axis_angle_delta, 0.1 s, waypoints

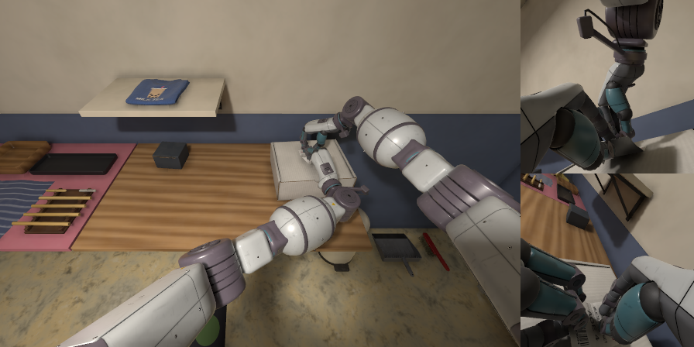R 950 -206 907, 7 10 -99, 56 82 12, 3, tips 21 46 153, 30 70 155, 6 70 155. L 877 -210 921, 85 13 -52, -45 -34 -82, 0, tips 21 -50 152, 29 -65 154, 6 -66 153. Base. Head 0 43. Camera 165 0 1504, 73 0 -68, 0 -100 0

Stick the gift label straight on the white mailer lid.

right position: 0.0 0.0 -0.6; rotation: -0.71 0.70 -0.04 0.6; gripper: 0.4; thumb: 0.0 0.0 0.0; index: 0.0 -0.1 -0.1; middle: 0.0 0.1 0.0
left position: 0.0 0.0 0.0; gripper: 0.0; thumb: 0.0 -0.5 -0.1; index: 0.0 0.5 -0.2; middle: 0.0 0.2 -0.1
base: 0.0 0.0 0.0
head: -0.1 0.0
